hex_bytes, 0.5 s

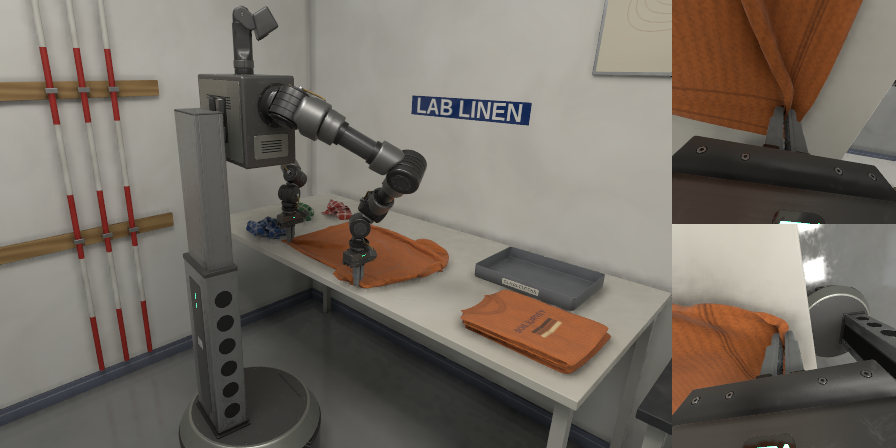R 82 715 1474, 0 100 0, -74 0 -67, 5. L -194 720 1897, 0 100 0, -74 0 -67, 5. Base. Camera 736, 0 32 95, 100 -1 0

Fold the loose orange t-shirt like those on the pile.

7F87E97B6800800800F047F78287DB800800800F06800800800
